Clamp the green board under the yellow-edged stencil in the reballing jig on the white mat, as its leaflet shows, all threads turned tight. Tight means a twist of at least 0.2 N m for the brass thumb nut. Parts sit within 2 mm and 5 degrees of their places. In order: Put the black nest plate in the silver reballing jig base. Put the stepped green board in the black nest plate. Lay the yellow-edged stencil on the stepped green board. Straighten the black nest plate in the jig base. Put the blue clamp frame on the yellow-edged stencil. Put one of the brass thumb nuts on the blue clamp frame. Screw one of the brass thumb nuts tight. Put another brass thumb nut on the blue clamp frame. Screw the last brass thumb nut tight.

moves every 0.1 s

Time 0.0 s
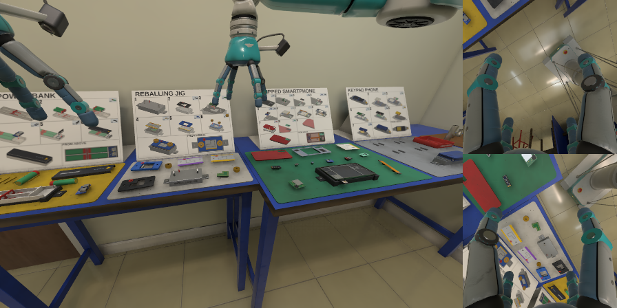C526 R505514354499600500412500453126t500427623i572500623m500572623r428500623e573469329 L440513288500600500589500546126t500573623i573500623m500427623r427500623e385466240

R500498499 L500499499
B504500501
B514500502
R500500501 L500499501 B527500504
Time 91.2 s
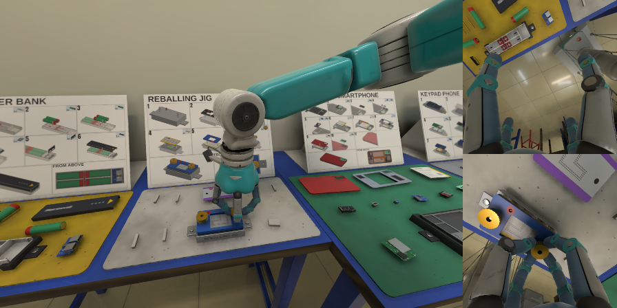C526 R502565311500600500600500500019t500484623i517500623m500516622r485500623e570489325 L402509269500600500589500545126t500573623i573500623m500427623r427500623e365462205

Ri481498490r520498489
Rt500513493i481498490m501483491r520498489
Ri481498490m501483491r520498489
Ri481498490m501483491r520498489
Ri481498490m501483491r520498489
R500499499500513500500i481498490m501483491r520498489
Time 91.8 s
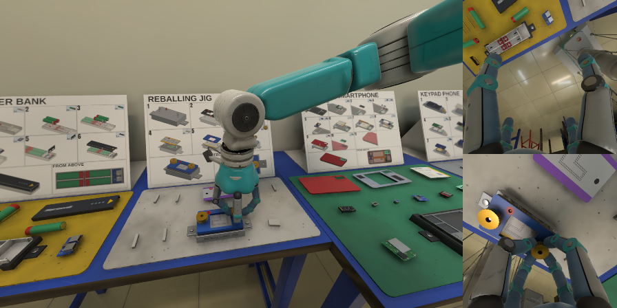C526 R502565311500600500600500498019t500484623i517500623m500516623r485500623e570489325 L402509269500600500589500545126t500573623i573500623m500427623r427500623e365462205

R501499499500536501500i481498490m501483491r520498489
R501499500501552501500i481498490m501483491r520498489
R501499500501558500500i481498490m501483491r520498489
R501499500501559499500i481498490m501483491r520498489
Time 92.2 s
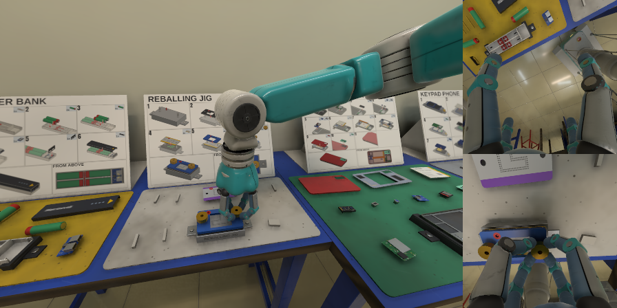C526 R502565311499600500569501428019t500484623i517500623m500516623r484500623e572494324 L401509269500600500589500545126t500573623i573500623m500427623r427500623e365462205

R501499500500558500500i481498490m501483491r520498489
R501499501500558500500i481498490m501483491r520498489
R501499501501558500500i481498490m501483491r520498489
R501499501501558500500i481498490m501483491r520498489
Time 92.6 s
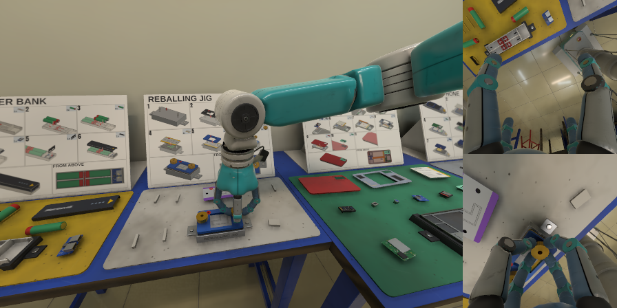C526 R502565311499600500500500400019t500484622i516500623m500516623r484500623e574499322 L402509269500600500589500545126t500573623i573500623m500427623r427500623e365462206

R501499501500559500500i481498490m501483491r520498489
R502499501500559499500i481498490m501483491r520498489
R502499500501558499500i481498490m501482491r520498489
R502499500501558500500i481498490m501482490r520498488
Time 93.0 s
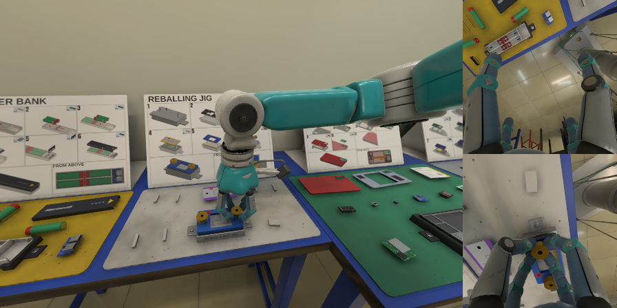C526 R502565311500600500416500446019t500484622i517500623m500516623r484500623e575506319 L401510269500600500589500545126t500573623i573500623m500427623r427500623e365462205

R502499500501558500500i481498490m501482490r520498488
R502499500500558500500i481498490m501482490r520498488
R502499500500559500500i481498490m501482490r520498489
R502499499501559499500i481498490m501482490r520498489
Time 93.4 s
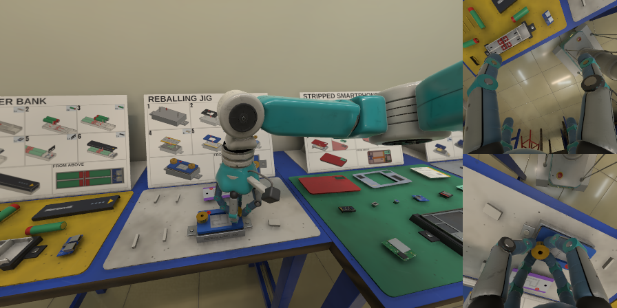C526 R503565311499600499402500521019t500484622i517500623m500516623r485500623e576513315 L402510269500600500589500545126t500573623i573500623m500427623r427500623e365462205

R502499499501558499500i481498490m501482490r520498489
R502499499500558500500i481498490m501482490r520498489
R502499499500559500500i481498490m501482490r520498489e501510492
R502499499501558500500i481498490m501482490r520498489e500505496
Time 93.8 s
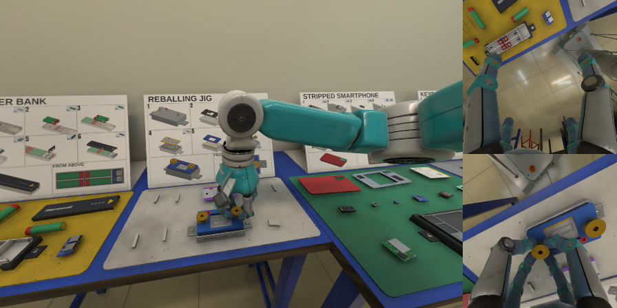C526 R503565311500600499454501589019t500484622i517500623m500516623r485500623e575520310 L402510269500600500589500545126t500573623i573500623m500427623r427500623e365462205

R502499498501558500500i481498490m501482490r519498489e500504497
R501499498500559500500i481498490m501482490r519498489e501501499
R501499498500559500500i481498490m501482490r519498489e500500499
R501499498500558500500i480498489m501482490r519498489e500502498
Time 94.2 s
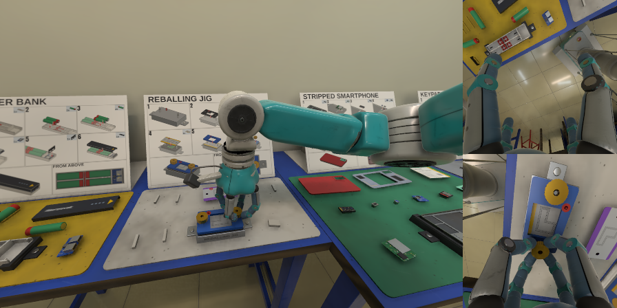C526 R503565311499600500541501591019t500484622i517500623m500516623r485500623e575521310 L402510269500600500589500545126t500573623i573500623m500427623r427500623e365462205

R501499498500558500500i481498490m502482491r519498489
R501499498500545500500i481498490m502482491r519498489
R501499499500521500500i481498490m502482491r519498489
Ri480498489m502483490r519498489
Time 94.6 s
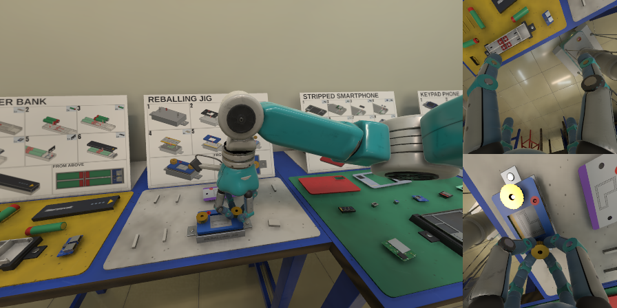C526 R503565311499600499587501550019t500484622i517500623m500516623r485500623e574525306 L402510269500600500589500545126t500573623i573500623m500427623r427500623e365462205

Ri480498489m502483490r519498489
Ri480498489m502483490r519498489
Rt500507497i490499495m501491496r510499495
R501499500500498499500t500501500i499500500m500500501r501500500
R501499500500494499500t500499500i501500500m500501500r499500500
R501499500500487500500t500498500i502500500m500503500r498500500
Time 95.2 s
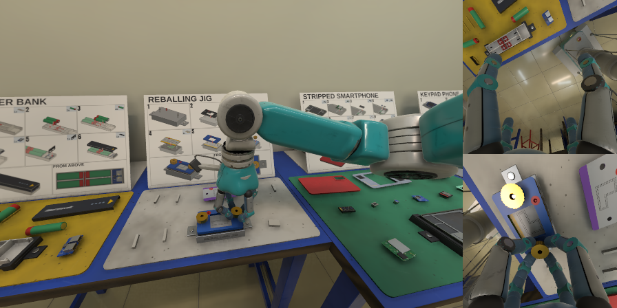C526 R503565311500600499585501553022t500482623i518500624m500517623r483500624e574525307 L402510269500600500589500545126t500573623i573500623m500427623r427500623e365462206

R501499500500474500500t500497499i503500499m500504499r497500499
R500499500500458500500i503500500m500503500e503484513
R500499500500449500500t500498499i502500500r498500500
R500498499499446500500t500499500m500501500r497500500
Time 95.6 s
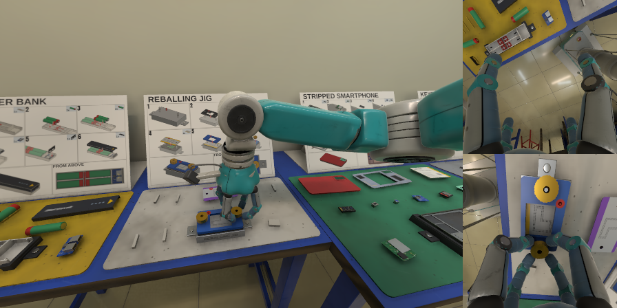C526 R503565311500600500543500590028t500479622i521500623m500520623r481500623e575519311 L402510269500600500589500545126t500573623i573500623m500427623r427500623e365462205

R500498499499445500500i501500500m500501500
R500499500500446500500m500502500
R501499500499446500500
R500499499499445500500
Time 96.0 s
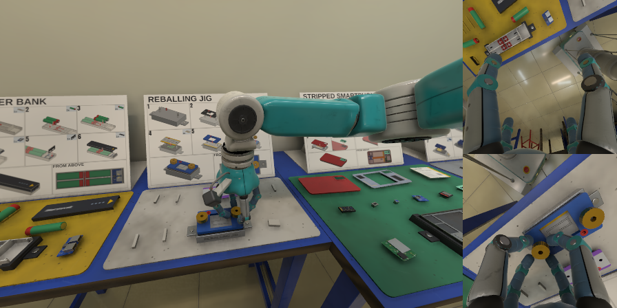C526 R503565311500600499462501593030t500478622i522500623m500522623r478500623e575512316 L402510269500600500589500545126t500573623i573500623m500427623r427500623e365462205

R500499499499446501500t500499501e499482510
R500498499499446500500
R501498500500445500500
R500499499500446500500
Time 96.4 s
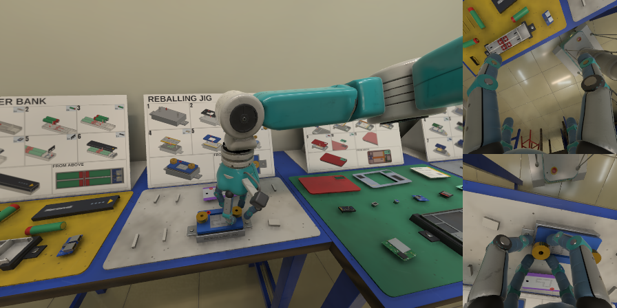C526 R503565311500600500406500534032t500477623i522500623m500522623r478500623e575504320 L401509269500600500589500545126t500573623i573500623m500427623r427500623e365462205

R500499499500446500500
R500498500499445500500
R500498500499445500500
R500499499500445500500
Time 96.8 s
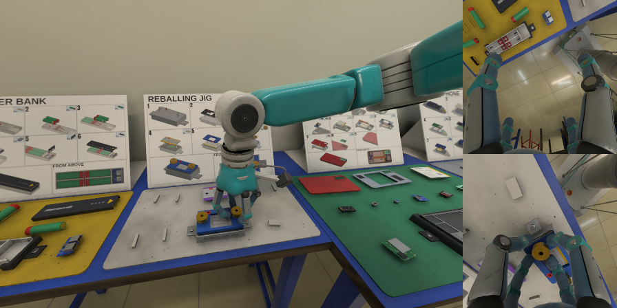C526 R503565311500600500407500463032t500477623i522500623m500522623r478500623e573498322 L402509269500600500589500545126t500573623i573500623m500427623r427500623e365462205

R501499499500445500500
R501498500500446500500
R500498500499446500500
R500499499499445500500e495486504
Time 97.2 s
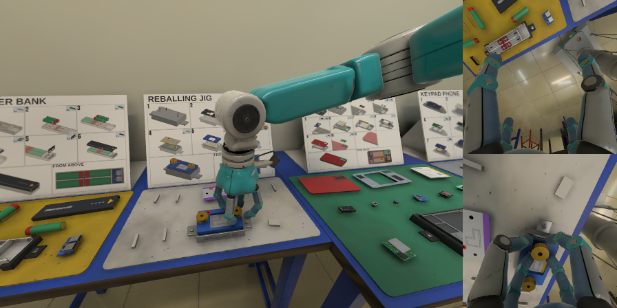C526 R503565311500600500464500407032t500477623i522500623m500522623r478500623e572493324 L402509269500600500589500545126t500573623i573500623m500427623r427500623e365462205

R500499499500445500500
R500498499500446500500
R501498499499446500500
R501499499500445500500
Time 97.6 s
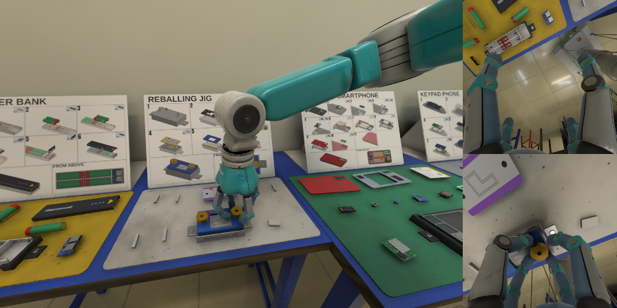C526 R503565311500600500554500416032t500477623i522500623m500522623r478500623e570488326 L402510269500600500589500545126t500573623i573500623m500427623r427500623e365462205

R500499499500445501500
R500498499499446500500
R500498500500458500500
R500499500500480500500
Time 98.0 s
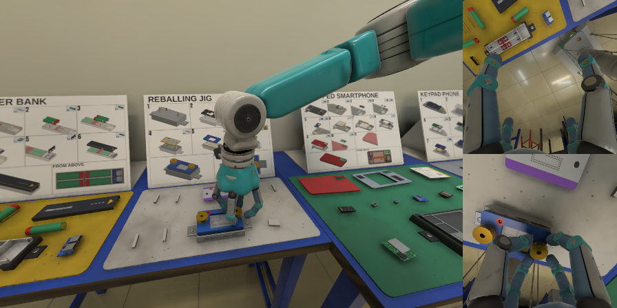C526 R502565311499600500597501476032t500477623i522500623m500522623r478500623e569484326 L401510269500600500589500545126t500573623i573500623m500427623r427500623e365462205

R501499499500495500500
hold
hold
R500498500500501500500t500506500i495500500m500496501r504500501
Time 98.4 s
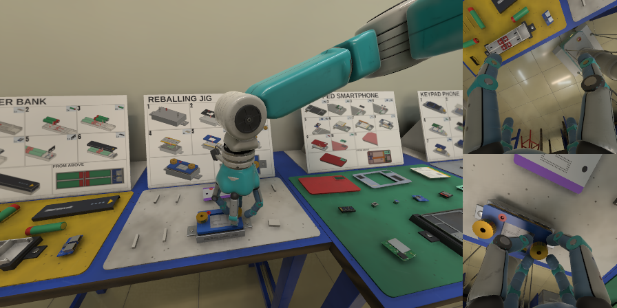C526 R503565311499600500598501481032t500477623i522500623m500522623r478500623e569484326 L402510269500600500589500545126t500573623i573500623m500427623r427500623e365462205

R500498500500502500500
R500499500500505500500t500506500i495500500m500495500r505500500
R500499500500511500500t500501500i495500500m500494500r506500500
R501499500501529500500t500500499i495500500m500494500r501500499
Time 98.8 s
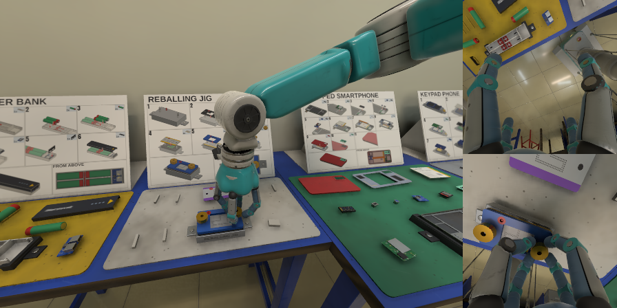C526 R502565311499600500596500472022t500482624i517500624m500518624r481500624e569484326 L402510269500600500589500545126t500573623i573500623m500427623r427500623e365462205

R501499499501546500500t500504498i497500498m500496498r505500497
R500499499500553500500t500510496i490500495m500490495r513500494
R500499499500555500500t500515493i484500491m500483490r520500490
R500498500501556500500t500513494e503508498
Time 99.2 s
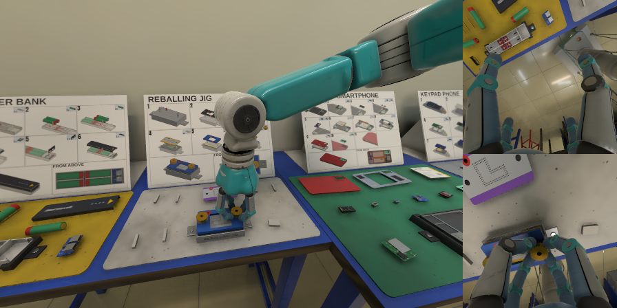C526 R503565311500600500550500414019t500484623i515500623m500516623r483500623e571489325 L401510269500600500589500545126t500573623i573500623m500427623r427500623e365462205

R500498500501555500500t500510496i488500494m500486493r515500493
R500498500501555500500
R500498500500555500500t500512494i486500492m500484491r517500491
R500498500500555500500t500513493i484500491m500482490r519500490
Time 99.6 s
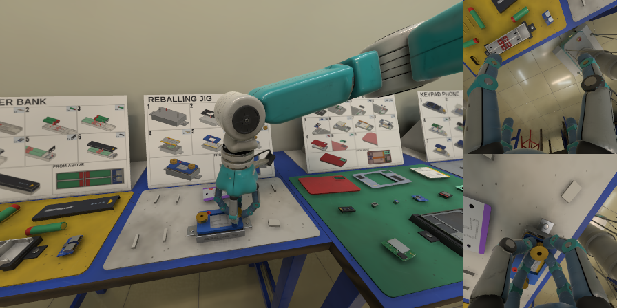C526 R503565311500600500479500402019t500484623i515500623m500516623r483500623e572493324 L402510269500600500589500545126t500573623i573500623m500427623r427500623e365462205

R500498500501555500500t500514493i482500490m500481489r521500489
R500498501501556500500
R501498501501556500500t500514493
R501498501501555500500
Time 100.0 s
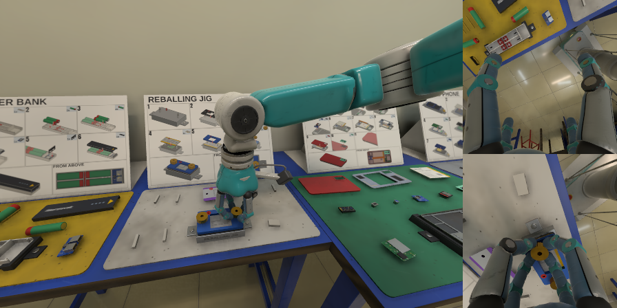C526 R502565311500600500409500459019t500484623i515500623m500516623r483500623e573499322 L402510269500600500589500545126t500573623i573500623m500427623r427500623e365462206

R501498501501555500500
R501497501501555500500e503510496
R501497501500555500500
R501498501500556500500
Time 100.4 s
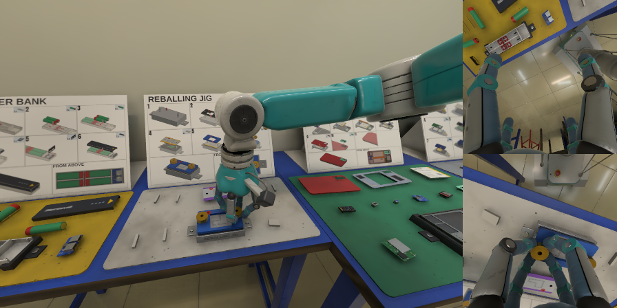C526 R502565311500600499409500540019t500484623i515500623m500516623r483500623e574505320 L402510269500600500589500545126t500573623i573500623m500427623r427500623e365462206

R501498501501555500500
R502498501501555500500
R502498501501555500500
R502497500501555499500
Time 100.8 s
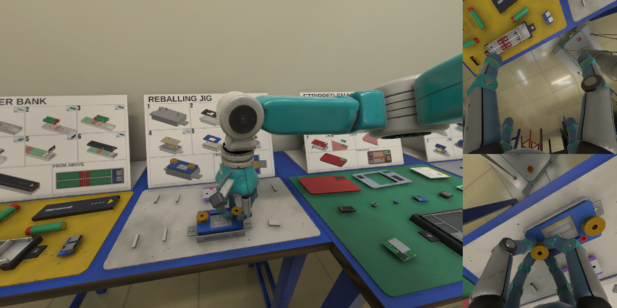C526 R502565311499600499469501595019t500484623i516500623m500516623r484500623e575512316 L402510269500600500589500545126t500573623i573500623m500427623r427500623e365462205

R502497500501556500500
R502498500501556500500
R502497500500555500500e500514490
R502497500500555500500
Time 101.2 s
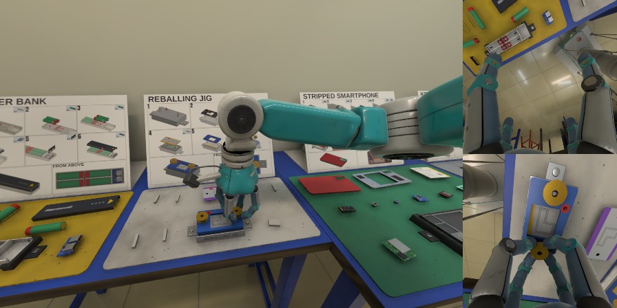C526 R502565311499600499551501586019t500484624i516500623m500516623r484500623e575519311 L402510269500600500589500545126t500573623i573500623m500427623r427500623e365462205

R502498500501551499500
R502497500501532499500
hold
hold
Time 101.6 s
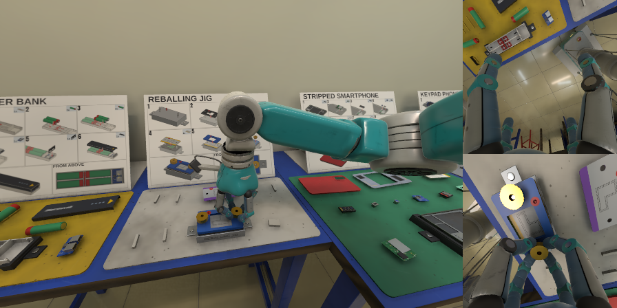C526 R503565311499600499585501552019t500484624i515500623m500516623r483500623e574524308 L402510269500600500589500545126t500573623i573500623m500427623r427500623e365462205

R502497499500500500500
hold
Rt500511495i486499493m500486493r515499493
R501497499500498500500t500504498i495500498m500495498r505500498
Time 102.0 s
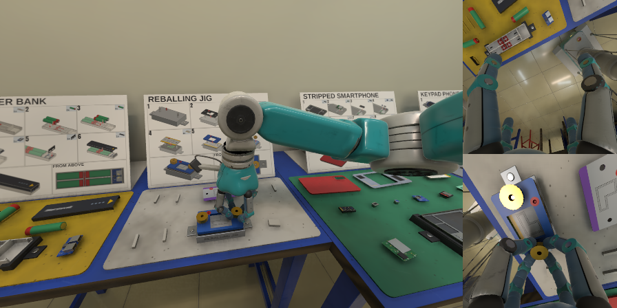C526 R503565311499600499586501552019t500484624i516500623m500516623r483500623e575524307 L402510269500600500589500545126t500573623i573500623m500427623r427500623e365462205

R501497499500496500500t500499500i501500500m500501500r499500500
R501498498500490500500t500498500i502500500m500502500r498500500
R500498498500482500500t500497500i503500500m500503500r497500500
R500498499500467500500t500496499i503500499m500504499r496500499
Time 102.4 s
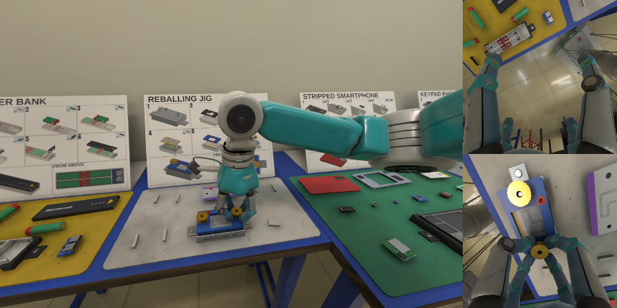C526 R503565311499600499580501560024t500481624i518500624m500518623r481500624e575523309 L402510269500600500589500545126t500573623i573500623m500427623r427500623e365462205

R500499499500453500500i504500499m500504499
R500499499500446500500i503500500m500503500
R501499500500445500500r499500500e501480514
R501499500500446500500
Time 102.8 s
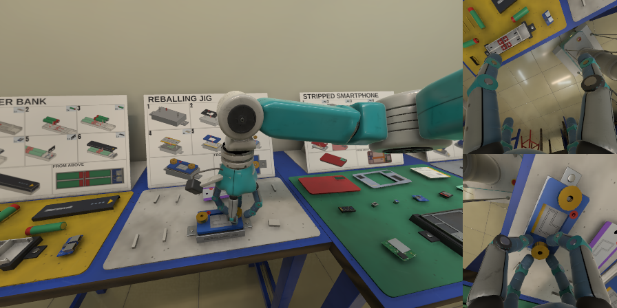C526 R502565311500600500511500599031t500478623i522500623m500522623r478500623e575515314 L402510269500600500589500545126t500573623i573500623m500427623r427500623e365462205

R501498500499446500500
R500498499499446500500
R500499499500445500500
R500499499500445500500
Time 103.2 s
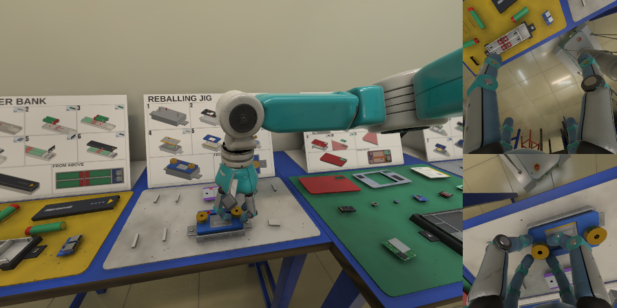C526 R502565311500600499442500581031t500478623i522500623m500522623r478500623e575508318 L402509269500600500589500545126t500573623i573500623m500427623r427500623e365462205

R501498500500446500500
R501499499499446500500
R500499499499446500500e496483507
R500498500500446500500
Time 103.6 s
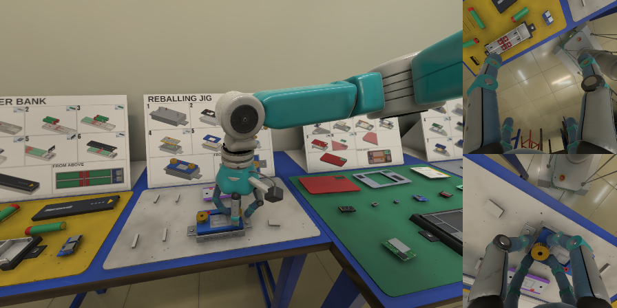C526 R503565311500600499401500512031t500478623i522500623m500522623r478500623e574501321 L402509269500600500589500545126t500573623i573500623m500427623r427500623e365462205

R500498500500446500500
R501499499500445500500
R501499499500445500500
R500499499500445500500
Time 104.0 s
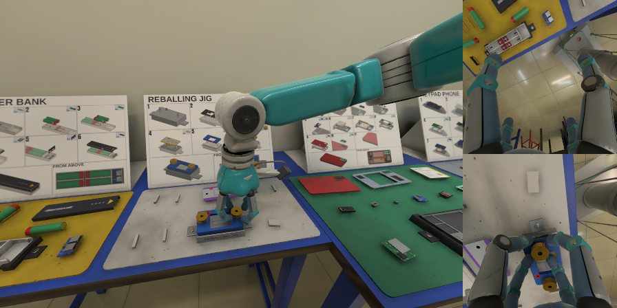C526 R503565311500600500431500427031t500478623i522500623m500522623r478500623e573496323 L402510269500600500589500545126t500573623i573500623m500427623r427500623e365462205

R500498500500446500500
R500498500499446500500
R500498499499445500500
R501499499500445500500
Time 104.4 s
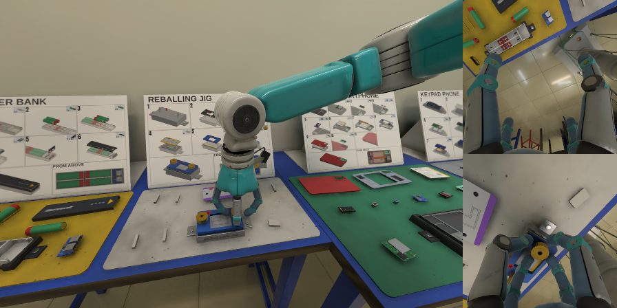C526 R502565311500600500496500400031t500478623i522500623m500522623r478500623e571491325 L402510269500600500589500545126t500573623i573500623m500427623r427500623e365462205

R501499499500445500500
R500498500500446500500
R500498500500446500500
R501499499500446500500e495486503
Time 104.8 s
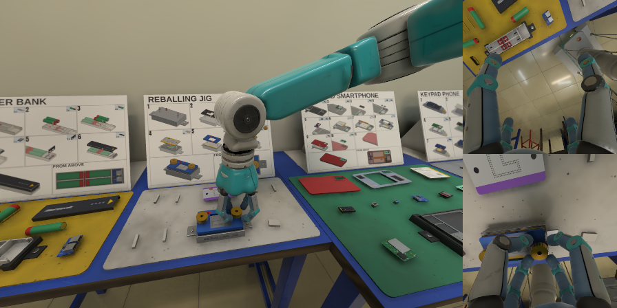C526 R502565311500600500578500438031t500478623i522500623m500522623r478500623e569486326 L402510269500600500589500545126t500573623i573500623m500427623r427500623e365462205

R500499499499449500500
R500498499500468500500
R500499499500489500500
hold
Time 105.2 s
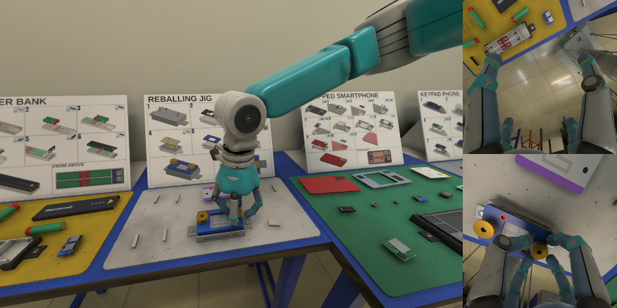C526 R502565311500600500598500482031t500478623i522500623m500522623r478500623e568483327 L402510269500600500589500545126t500573623i573500623m500427623r427500623e365462205

hold
R501498499500501500500t500504500i496500500m500496500r504500500
R501498500500502500500t500505500i495500500
R500499500500505500500t500505500i495500500m500495500r505500500
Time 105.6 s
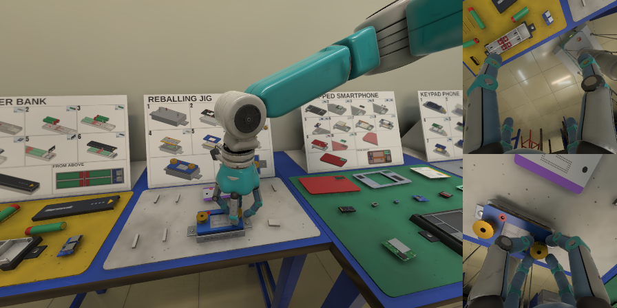C526 R503565311500600500598500481028t500480623i521500623m500521623r479500623e568483327 L402510269500600500589500545126t500573623i573500623m500427623r427500623e365462205

R500499499500512500500t500505500i495500500m500495500r505500500
R501499499501529500500t500499500i495500500m500495500r499500500
R501499500501546500500t500503498i496500498m500496498r504500498
R501499500500553500500t500509495i489500494m500490494r512500494
